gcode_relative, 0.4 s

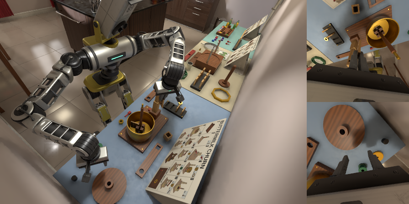R 473 -365 882, 0 0 -100, -43 -90 0, 58. L 457 26 1055, -21 11 -97, -43 -90 -1, 5. Base. Camera 749 -394 1581, -42 52 -74, 68 72 12

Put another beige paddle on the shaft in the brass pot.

T2 G91 G1 X6.6 Y-46.6 Z-35.5 A-0.4 B4.0 C29.6 S0.4
